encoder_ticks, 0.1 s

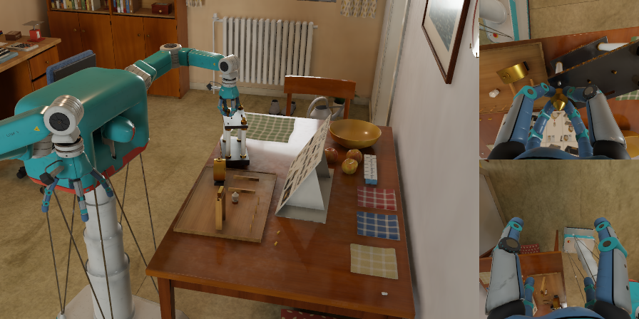R joints 87 101 -59 99 112 -111 -115, 360 -483 1209, -1 0 -100, -76 65 1, 126, tips 0 -73 123, 72 0 123, 0 72 123, -72 0 123. L joints -30 89 32 112 -88 93 152, 279 560 1002, -1 0 -100, -76 65 1, 19, tips 0 16 122, 16 0 121, 0 -16 122, -16 0 122. Torso joints 477. Base. Camera 1064 -1227 1847, -33 81 -48, 92 39 2
3034,3193,1375,3180,3323,790,734,126,0,-73,123,72,0,123,0,72,123,-72,0,123,1706,3056,2414,3318,1048,3101,3781,19,0,16,122,16,0,121,0,-16,122,-16,0,122,477,0,0,2048

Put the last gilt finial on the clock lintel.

3034,3193,1375,3180,3322,790,734,126,0,-73,123,72,0,123,0,72,123,-72,0,123,1708,3055,2392,3321,1040,3082,3812,4,0,6,116,1,0,113,0,0,113,0,0,114,477,0,0,2048
